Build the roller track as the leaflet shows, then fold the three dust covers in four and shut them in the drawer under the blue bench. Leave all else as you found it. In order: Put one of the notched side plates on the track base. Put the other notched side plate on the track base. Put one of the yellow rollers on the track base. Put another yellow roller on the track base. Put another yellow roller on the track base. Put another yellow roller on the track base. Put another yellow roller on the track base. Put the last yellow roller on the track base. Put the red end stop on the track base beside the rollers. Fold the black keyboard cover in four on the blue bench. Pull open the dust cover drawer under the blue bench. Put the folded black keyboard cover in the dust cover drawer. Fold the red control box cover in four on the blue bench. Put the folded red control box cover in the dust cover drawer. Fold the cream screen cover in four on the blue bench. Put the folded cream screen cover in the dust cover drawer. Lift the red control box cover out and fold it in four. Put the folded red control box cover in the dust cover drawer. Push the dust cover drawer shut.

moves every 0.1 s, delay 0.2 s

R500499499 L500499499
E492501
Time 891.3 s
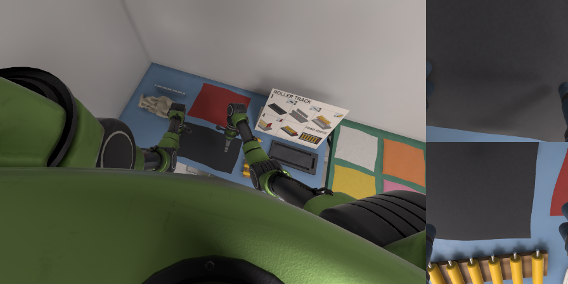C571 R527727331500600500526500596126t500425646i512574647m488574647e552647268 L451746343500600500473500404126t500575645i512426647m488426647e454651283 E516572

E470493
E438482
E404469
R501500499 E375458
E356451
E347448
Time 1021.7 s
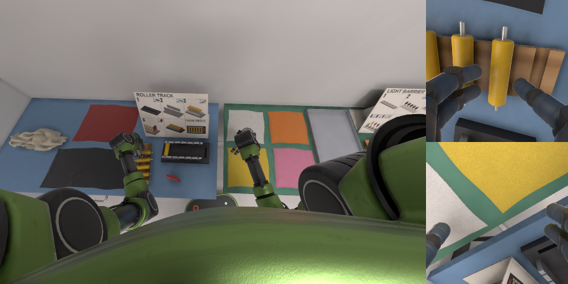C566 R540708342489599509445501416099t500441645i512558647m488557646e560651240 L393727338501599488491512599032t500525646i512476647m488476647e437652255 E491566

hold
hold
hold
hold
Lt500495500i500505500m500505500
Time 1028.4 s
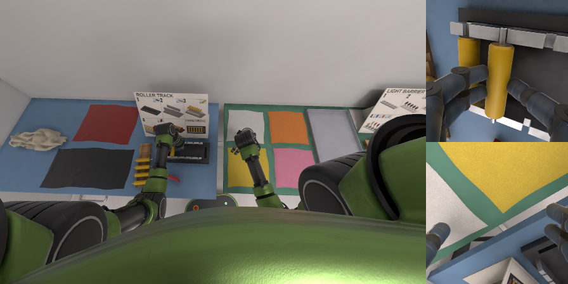C566 R540708342489599509445501416099t500441645i512558647m488557646e560651239 L441724341463593502593537496017t500518645i512484646m488484646e446652256 E491566

hold
hold
L500500499
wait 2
Lt500493498i500506498m500506498
Lt500501500i500501500m500501500
Lt500502500i500499500m500499500
Lt500503500i500497500m500497500
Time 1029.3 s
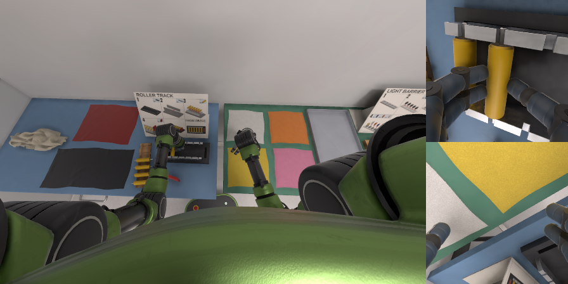C566 R540708342489599509445501416099t500441645i512558647m488557646e560651240 L441726341463593502593537496018t500518645i512483646m488483646e446652256 E491566

Lt500503500i500496500m500496500
Lt500503500i500496500m500496500
Li500496500m500496500
Lt500502500
hold
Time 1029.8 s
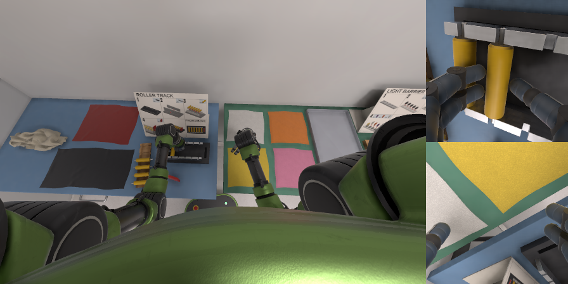C566 R540708342489599509445501416099t500441645i512558647m488557646e560651240 L441726341463593502593537496026t500522645i512479647m488479647e446652256 E491566

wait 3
L501492499
L501484499
L501479499
L499478498500499500500
L495481497500494499500
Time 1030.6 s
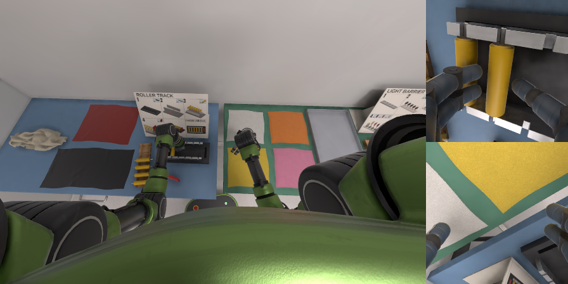C566 R540708342489599509445501416099t500441645i512558647m488557646e560651239 L441725341463593502593537496031t500524645i512476647m488476647e446652255 E491566

L490485496501488498500t500501501
L485490495501482497500
L480494494502479496500
L477496494502477496500
L476497493502476496500
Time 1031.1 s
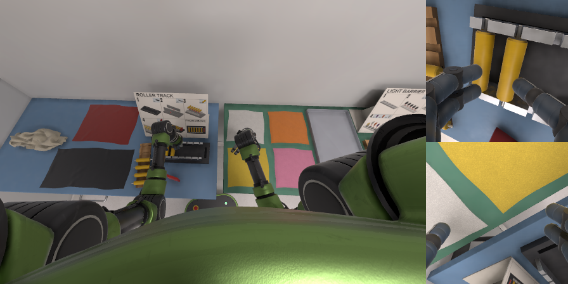C566 R540708342489599509445501416099t500441645i512558647m488557646e560651240 L439718340464593499593536506032t500525646i512476647m488476647e445652254 E491566

L476497493502476496500
L476497493502476496500
L476497492502476495500
L476497492502476495500
L475497492502476495500
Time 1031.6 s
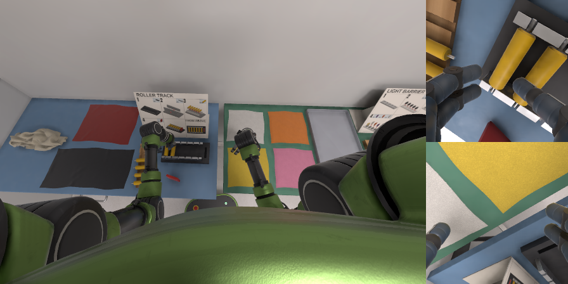C566 R540708342489599509445501416099t500441645i512558647m488557646e560651240 L430717338471595491589530535032t500525646i512476647m488476647e444652251 E491566

L475497493502476496500
L476498493503476496500
L476500492503476497500
L476503492503476498500
L476504492502475498500
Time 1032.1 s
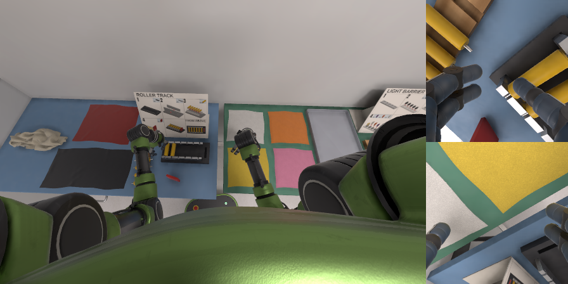C566 R540708342489599509445501416099t500441645i512558647m488557646e560651240 L421716335482597486574523563032t500525646i512476647m488476647e443653249 E491566

L476506492502475499500
L476507492503475499500
L476508492503476500500
L476508492503476500500
L476508491503476500500
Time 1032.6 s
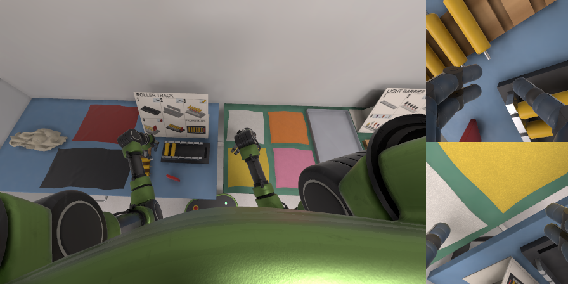C566 R540708342489599509445501416099t500441645i512558647m488557646e560651240 L412718332490598484550519585032t500525646i512476647m488476647e443653247 E491566

L476508491503476499500
L476507491503476499500
L476507492502475500500
L478508493502475500500
L480509493502476500500
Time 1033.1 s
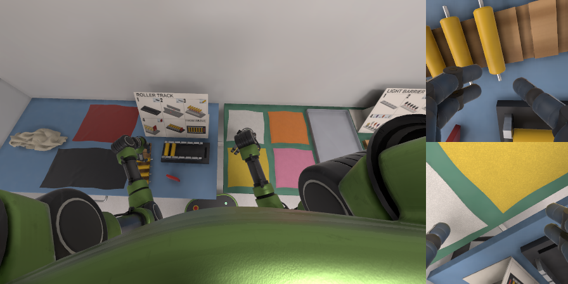C566 R540708342489599509445501416099t500441645i512558647m488557646e560651240 L402721329496599486520515597032t500525646i512476647m488476647e443653245 E491566

L484511495502483500500
L488512496502490500500
L494514497
L497516498
L499516498
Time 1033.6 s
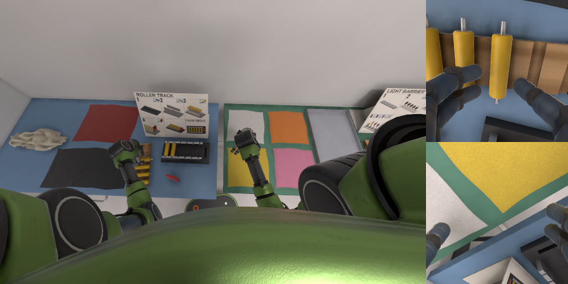C566 R540708342489599509445501416099t500441645i512558647m488557646e560651240 L395725327501599488493512599032t500525646i512476647m488476647e442653245 E491566

L500516499
L500511499
L501506499
hold
hold
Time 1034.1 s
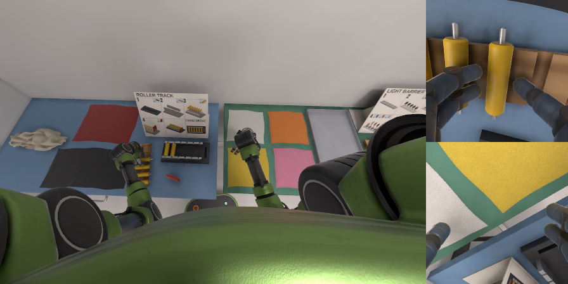C566 R540708342489599509445501416099t500441645i512558647m488557646e560651240 L394731327501599488492512599032t500525646i512476647m488476647e442653246 E491566

hold
L500500499t500495500i500504500m500504500
Lt500494500i500505500m500505500
Lt500494500i500505500m500505500
Lt500494500i500505500m500505500
Lt500499500i500505500m500505500
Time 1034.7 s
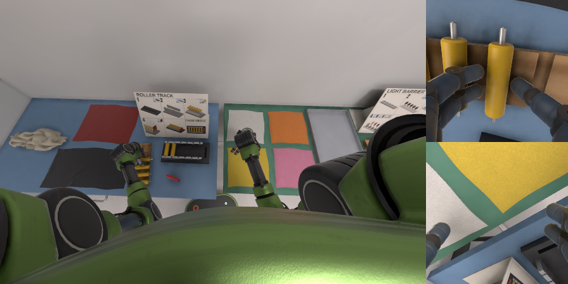C566 R540708342489599509445501416099t500441645i512558647m488557646e560651240 L394732327501599488492512599026t500522646i512479647m488479647e442653246 E491566

Lt500498499i500501500m500501500
Lt500492497i500504498m500505498
Lt500486495i500508497m500508497
Lt500483493i500511495m500511495
Li500511496m500511496
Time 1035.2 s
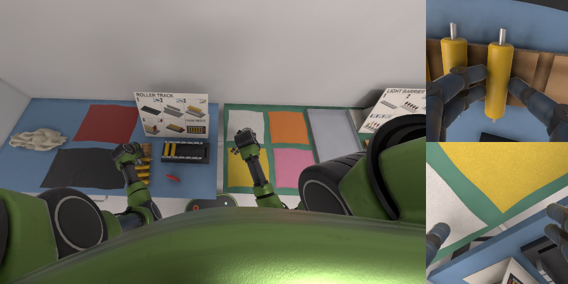C566 R540708342489599509445501416099t500441645i512558647m488557646e560651240 L394732327501599488492512599019t500519646i512482647m488482647e442653246 E491566

Lt500485494i500512496m500512496
hold
hold
L501493499
L501486499
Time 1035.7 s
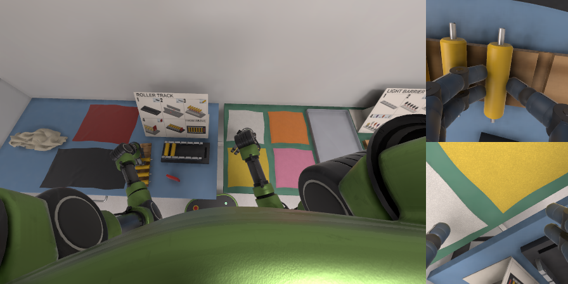C566 R540708342489599509445501416099t500441645i512558647m488557646e560651240 L394732327501599488492512599018t500517645i512482646m488482647e442653246 E491566

L502480500
L504478500
L509478501499505500500
L514479503497511500500
L520480505496518501500
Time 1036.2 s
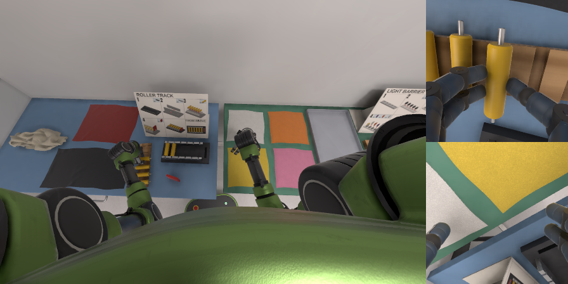C566 R540708342489599509445501416099t500441645i512558647m488557646e560651240 L395726327501599488492512599018t500517645i512482646m488482647e442653245 E491566

L525481506496522501500
L528481507496523501500
L530481507496524500500
L530483507496524500500
L529485506496524500500
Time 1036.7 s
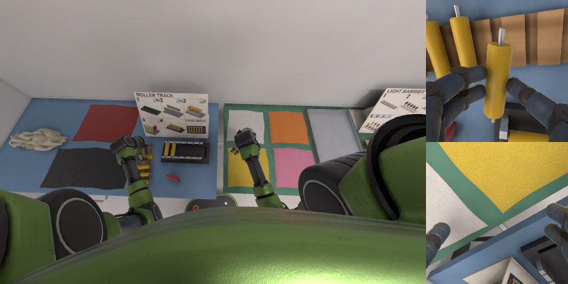C566 R540708342489599509445501416099t500441645i512558647m488557646e560651240 L403719329496599484516517597018t500517645i512482646m488482647e443653245 E491566

L529489506496524501500
L529493506497524502500
L529496506497524502500
L529499506498524503500
L529501506498524503500
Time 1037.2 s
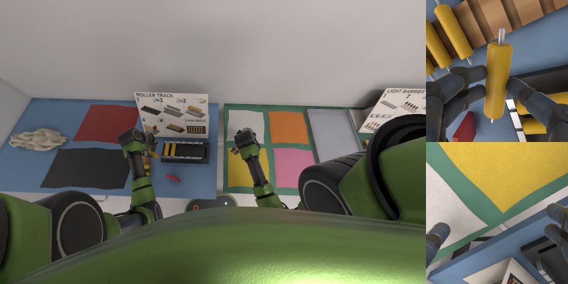C566 R540708342489599509445501416099t500441645i512558647m488557646e560651240 L414714332488598481546522586018t500517645i512482646m488482647e443653246 E491566

L529502505498524503500
L529502505498524503500
L529501505498524502500
L529501506498524502500
L529501506498524502500
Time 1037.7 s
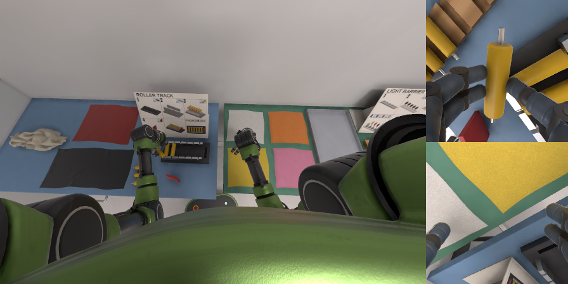C566 R540708342489599509445501416099t500441645i512558647m488557646e560651240 L425715335478596484570527566018t500517645i512482646m488482647e444653247 E491566

L528502506498524503500
L528502505498524503500
L528502505498524503500
L528501505498524503500
L528501505498524503500t500486495m500513495
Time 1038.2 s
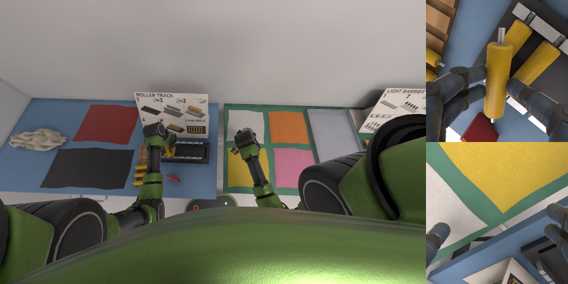C566 R540708342489599509445501416099t500441645i512558647m488557646e560651240 L436716337470595489586532540018t500517645i512482646m488482647e445653250 E491566

L528501505498524503500
L527502505498524502500
L525503504498523502500
L520505503498518502500
L515507502499512501500
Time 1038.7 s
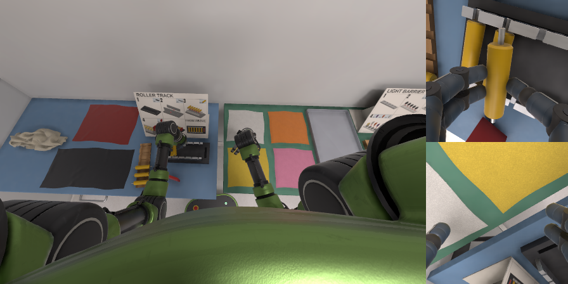C566 R540708342489599509445501416099t500441645i512558647m488557646e560651240 L446717340464593498593536510018t500517645i512483646m488483646e446652253 E491566

L509510501
L505511501
hold
hold
L500501499
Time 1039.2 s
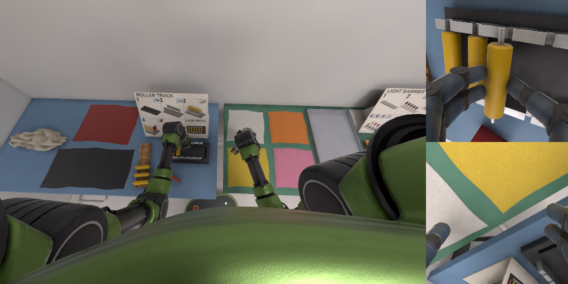C566 R539708342489599509445501416099t500441645i512558647m488557646e560651239 L451720341462593501593538496018t500517645i512483646m488483646e447652255 E491566

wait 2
L500501498500501500500
L500503498
L500505498
L499505498
L499505499
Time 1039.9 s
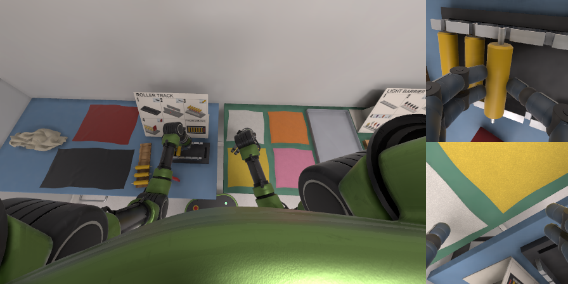C566 R540708342489599509445501416099t500441645i512558647m488557646e560651239 L451721341463593502593538496018t500517645i512483646m488483646e447652255 E491566

L499506499
L500507499
L500507499
L500507499
L500506499
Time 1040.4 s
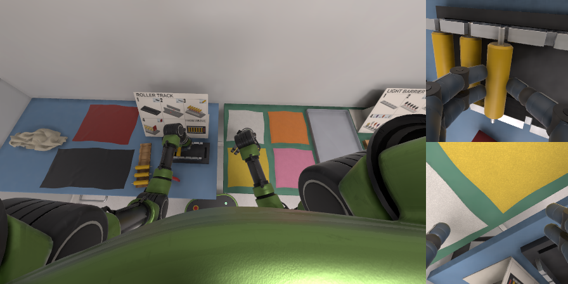C566 R540708342489599509445501416099t500441645i512558647m488557646e560651239 L451724341462593502593538496018t500517645i512483646m488483646e447652255 E491566

L500505499
hold
hold
hold
Lt500490497i500510497m500510497
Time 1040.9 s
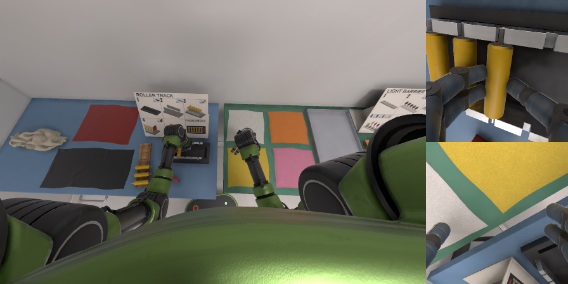C566 R540708342489599509445501416099t500441645i512558647m488557646e560651239 L451726341462593502593538496018t500517645i512483646m488483646e447652256 E491566

Lt500497499i500503499m500503499
Lt500501500i500499500m500499500
Lt500502500i500498500m500498500
Lt500503500i500497500m500497500
Lt500504500i500496500m500496500
Lt500505500i500496500m500496500
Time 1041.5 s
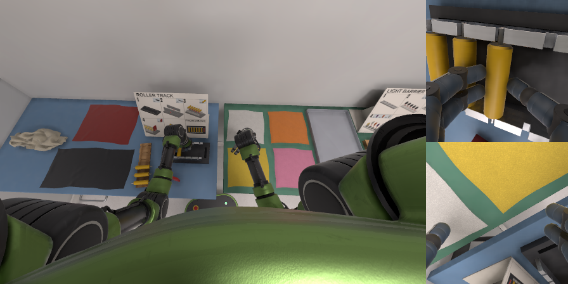C566 R539708342489599509445501416099t500441645i512558647m488557646e559651240 L451726341462593502593538496021t500519645i512481647m488481647e447652256 E491566

hold
hold
hold
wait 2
L501492499
L502484499
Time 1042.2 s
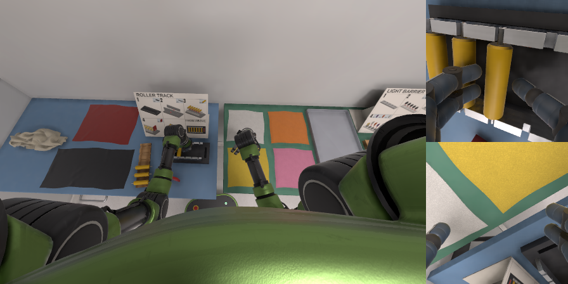C566 R540708342489599509445501416099t500441645i512558647m488557646e560651240 L451726341463593502593538496032t500525645i512476647m488476647e447652256 E491566

L501479498
L499478497500499500500
L493481496500494499500
L488485494501488498500
L481489492501482497500
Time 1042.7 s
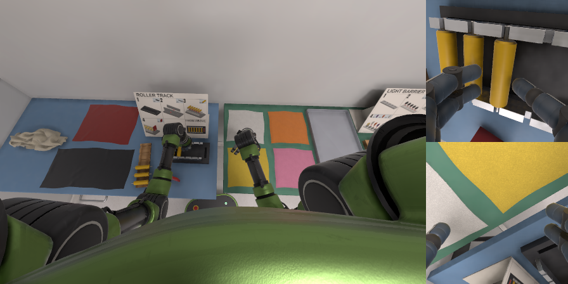C566 R540708342489599509445501416099t500441645i512558647m488557646e560651239 L451721340463593502593537496032t500525645i512476647m488476647e447652255 E491566

L477493489502479496500
L473496488502477496500
L472497488502476496500
L471497488502476496500
L471497487502476495500
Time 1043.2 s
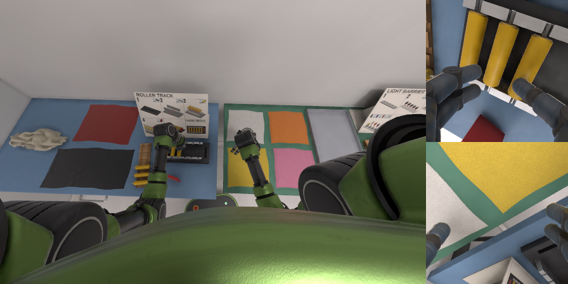C566 R540708342489599509445501416099t500441645i512558647m488557646e560651239 L444717337467594495592533520032t500525645i512476647m488476647e446653250 E491566

L471497487502476495500
L472497487502475496500
L472497487502475496500
L472497488502476496500
L471498487502476496500
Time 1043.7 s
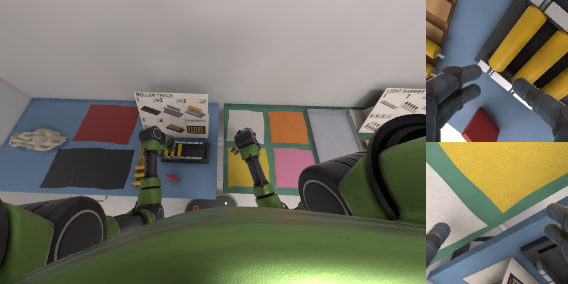C566 R540708342489599509445501416099t500441645i512558647m488557646e560651240 L433716332477596488583526550032t500525645i512476647m488476647e445653245 E491566

L471500487502476496500
L471502487503476498500
L471504487503475499500
L471506486503475499500
L471507486503475499500
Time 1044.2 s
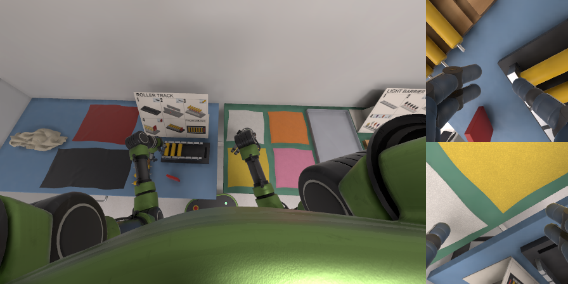C566 R540708342489599509445501416099t500441645i512558647m488557646e560651240 L422716328487598485564520574032t500525645i512476647m488476647e445653242 E491566

L471507486503476500500
L472508486502476500500
L472508486502476500500
L472508486502476500500
L471508486503475500500
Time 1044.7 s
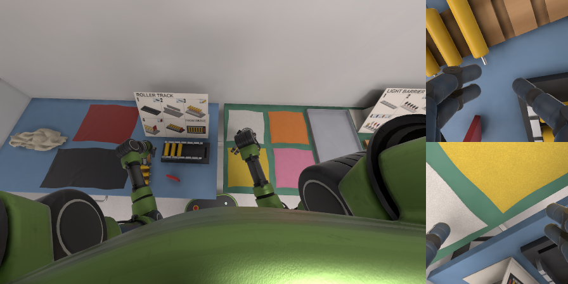C566 R540708342489599509445501416099t500441645i512558647m488557646e560651240 L410719323493599485536517592032t500525645i512476647m488476647e447653238 E491566

L471508486503475500500
L473508487503475499500
L476509488503477499500
L481511490502483500500
L487513493501489501500
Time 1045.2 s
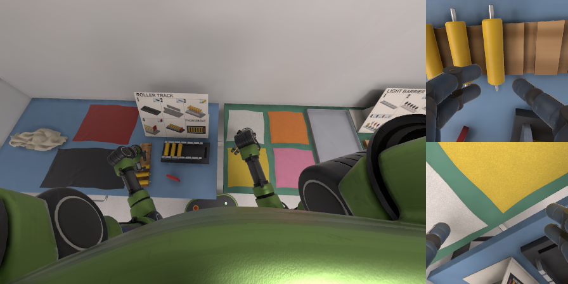C566 R540708342489599509445501416099t500441645i512558647m488557646e560651240 L400723318499599487504513599032t500525645i512476647m488476647e448653237 E491566

L493514496
L496515498
L499516498
L500516499500500500500
L500512499
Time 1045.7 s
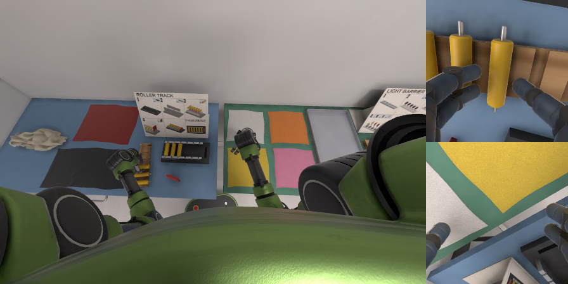C566 R540708343489599509445501416099t500441645i512558647m488557646e560651240 L395728316501599488491512599032t500525645i512476647m488476647e448653238 E491566

hold
L500502499
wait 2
Lt500495500i500505500m500506500
hold
Lt500495500i500505500
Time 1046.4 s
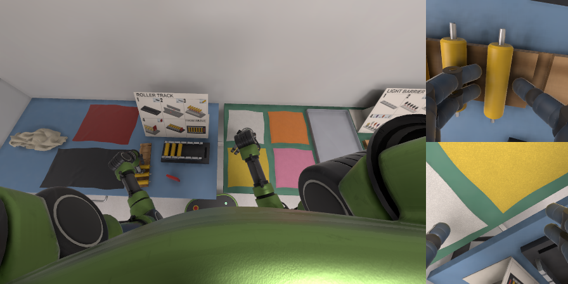C566 R540708342489599509445501416099t500441645i512558647m488557646e560651240 L395732316501599488491512599032t500525645i512476647m488476647e447653239 E491566

Lt500495500i500505500m500506500
Lt500495500i500505500m500506500
Lt500499500i500501500m500501500
Lt500494498i500504498m500505498
Lt500489495i500509496m500509496
Lt500484493i500512495m500513495
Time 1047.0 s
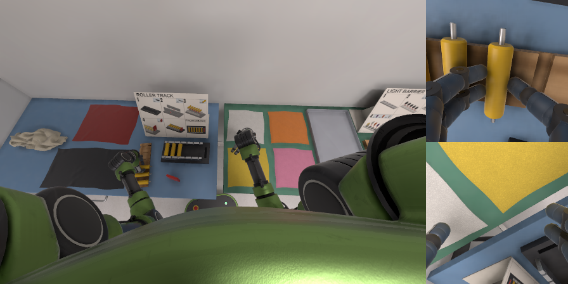C566 R540708342489599509445501416099t500441645i512558647m488557646e560651240 L395732316501599488491512599020t500519646i512482647m488482648e447653239 E491566

Lt500485494i500511496
Li500511496
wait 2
L501492499
L501486499
L502480500
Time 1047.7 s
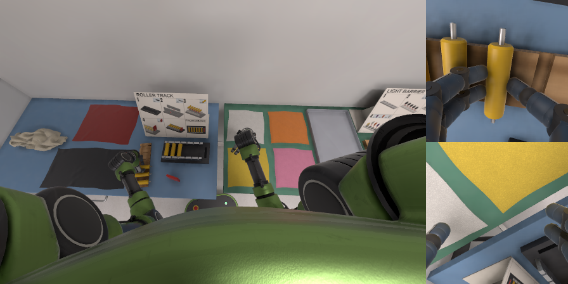C566 R540708342489599509445501416099t500441645i512558647m488557646e560651240 L395732316501599488491512599018t500518645i512483646m488483647e447653238 E491566

L504478501500501500500
L510478503499506500500
L516479505498512500500
L523480508497518500500
L529481510496521500500
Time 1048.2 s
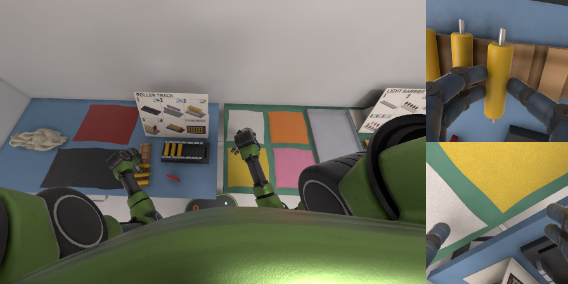C566 R540708342489599509445501416099t500441645i512558647m488557646e560651240 L396726316500599488492512599018t500518645i512483646m488483647e448653237 E491566

L532482512496523501500
L534482512496523501500
L534483512496524500500
L534485512496524500500
L534489512496524501500
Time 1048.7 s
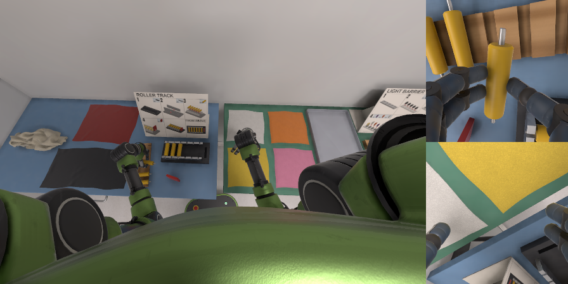C566 R540708342489599509445501416099t500441645i512558647m488557646e560651240 L407719320495598483519517597018t500518645i512483646m488483647e448653237 E491566

L534493512497524502500
L534496511498524502500
L534499511498524502500
L533500511498524502500
L533501511498524503500
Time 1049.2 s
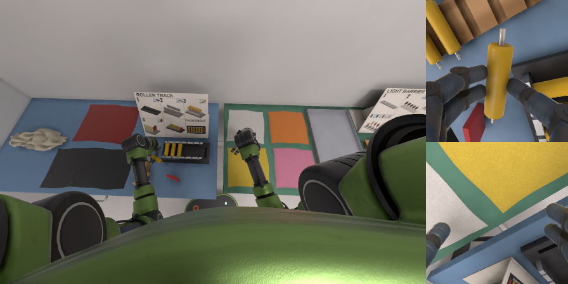C566 R540708342489599509445501416099t500441645i512558647m488557646e560651240 L420715325487597481548523585018t500518645i512483646m488483647e446653239 E491566

L533501511498524503500
L533502511498524503500
L533502511498524503500
L533502511498524502500
L533502510498524502500
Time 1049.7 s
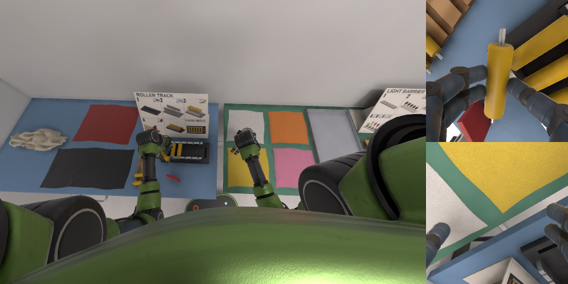C566 R540708342489599509445501416099t500441645i512558647m488557646e560651240 L432715330477596484571528564018t500518645i512483646m488483647e445653242 E491566

L533501511498524502500
L533501510498524503500
L533501511498524503500
L533501510498524503500
L532502510498524502500
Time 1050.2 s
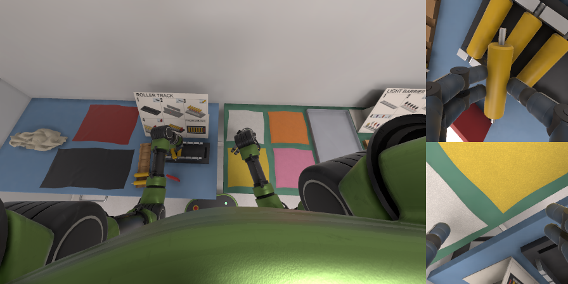C566 R540708342489599509445501416099t500441645i512558647m488557646e560651240 L445716334469595490587532537018t500518645i512483646m488483647e446653247 E491566

L531502510498524502500
L528503509498523502500
L523505508499518502500
L517507505499512501500
L510509503
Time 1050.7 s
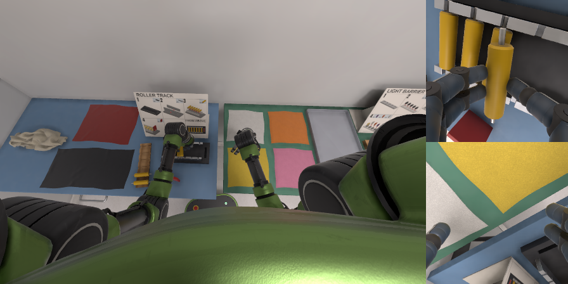C566 R540708342489599509445501416099t500441645i512558647m488557646e560651240 L457717339463593498593537507018t500518645i512483646m488483647e447652253 E491566

L505510501
L502508499
L501505499
L500502499501500500500
Lm500513495
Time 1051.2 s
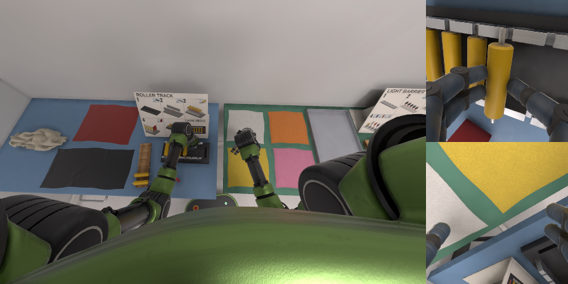C566 R539708342489599509445501416099t500441645i512558647m488557646e559651239 L461720340462593501593538497018t500518645i512483646m488483647e449652256 E491566

hold
hold
L500501499
L500503499
L500505499
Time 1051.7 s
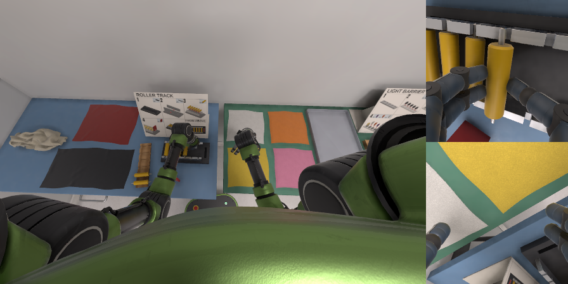C566 R540708342489599509445501416099t500441645i512558647m488557646e560651239 L461721340462593502593538497018t500518645i512483646m488483647e449652256 E491566

L499507499
L499508499
L499508499
L500508499
L500508499
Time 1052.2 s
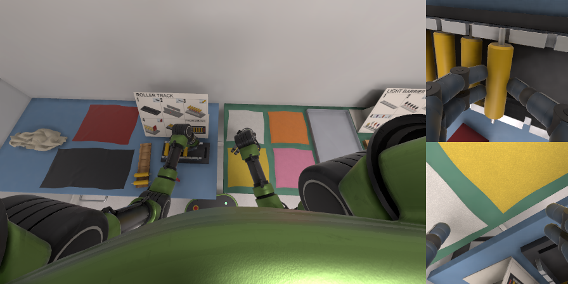C566 R539708342489599509445501416099t500441645i512558647m488557646e560651239 L461724340462593502593538497018t500518645i512483646m488483647e449652256 E491566

hold
L500503499
hold
hold
Lt500489496i500508497m500510496
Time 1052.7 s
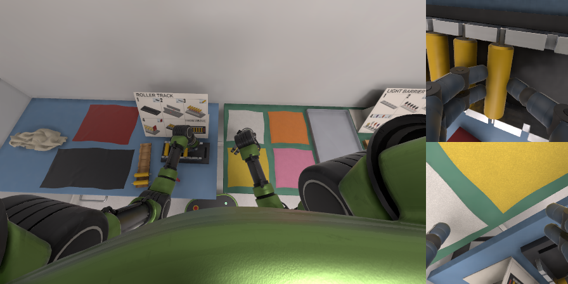C566 R539708342489599509445501416099t500441645i512558647m488557646e559651239 L461726340462593502593538497018t500518645i512483646m488483647e449652256 E491566

Lt500496499i500503499m500504499
Lt500501500i500499500m500499500
Lt500502500i500498500m500498500
Lt500503500i500497500m500497500
Lt500504500i500496500m500496500
Lt500505500i500496500m500495500
Lt500503500m500497500
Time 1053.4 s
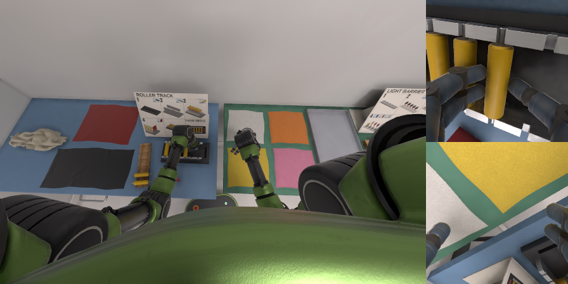C566 R539708342489599509445501416099t500441645i512558647m488557646e559651240 L461726340462593502593538497023t500520645i512481646m488480647e449652257 E491566

hold
Li500499500
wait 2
L501492499
L501484499
L501478498
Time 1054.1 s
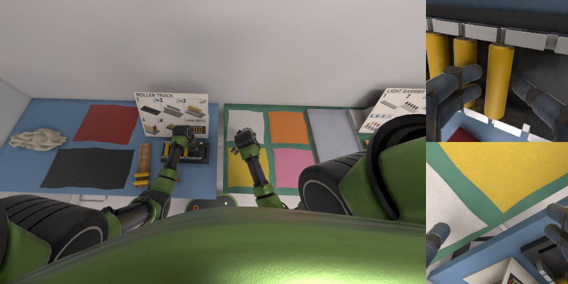C566 R539708342489599509445501416099t500441645i512558647m488557646e560651240 L461726340462593502593538497031t500524645i512476646m488476647e449652256 E491566

L498477497500499500500
L493480495500495499500
L486484493500489498500
L477488490501483497500
L471492487501479496500
